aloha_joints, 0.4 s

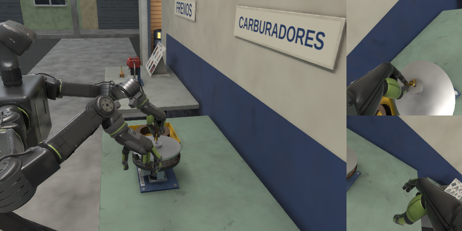R joints 93 77 -75 126 -112 88 -118, 432 -335 250, 0 0 -100, 96 -26 0, 75, tips 15 2 124, 23 92 125, 6 92 125, -10 40 66, -22 39 60. L joints 77 12 -66 93 44 -94 59, 534 -31 201, 0 0 -100, -98 17 0, 0, tips 15 -39 124, 16 -54 125, 7 -45 63, -10 -43 56, -22 -42 51. Torso joints 379. Base. Camera 357 -1095 747, 21 90 -39, 98 -22 1
[1.349, 0.205, -1.157, 1.625, 0.774, -1.638, 1.027, 0.00, 0.015, -0.039, 0.124, 0.016, -0.054, 0.125, 0.007, -0.045, 0.063, -0.010, -0.043, 0.056, -0.022, -0.042, 0.051, 1.631, 1.341, -1.302, 2.192, -1.949, 1.536, -2.064, 0.78, 0.015, 0.002, 0.124, 0.023, 0.092, 0.125, 0.006, 0.092, 0.125, -0.010, 0.040, 0.066, -0.022, 0.039, 0.060, 0.379, 0.000, 0.000, 0.000]

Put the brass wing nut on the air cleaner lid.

[1.347, 0.212, -1.155, 1.629, 0.775, -1.637, 1.024, 0.00, 0.016, -0.049, 0.121, 0.018, -0.043, 0.121, 0.007, -0.045, 0.063, -0.011, -0.042, 0.056, -0.022, -0.042, 0.051, 1.632, 1.337, -1.301, 2.193, -1.949, 1.540, -2.060, 0.78, 0.015, 0.001, 0.124, 0.024, 0.092, 0.125, 0.006, 0.092, 0.125, -0.010, 0.040, 0.066, -0.021, 0.039, 0.059, 0.379, 0.000, 0.000, 0.000]
